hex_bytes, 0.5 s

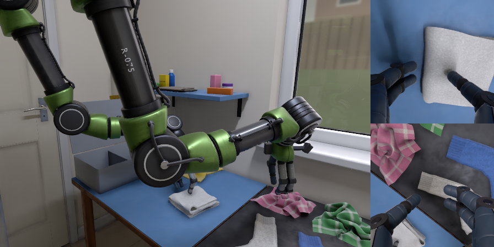R 276 320 623, 5 100 7, 8 7 -99, 35, tips 0 -26 146, 12 26 147, -12 25 147. L 2 426 802, 4 100 -5, 63 -7 -77, 46, tips 0 32 146, 12 -31 147, -12 -31 147. Base. Camera 467, 0 22 98, 100 -1 0

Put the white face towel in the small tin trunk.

800800800800800800B968008008008008008008008008008017FC89C7D58007FFA26800800800800800800800800800800800800
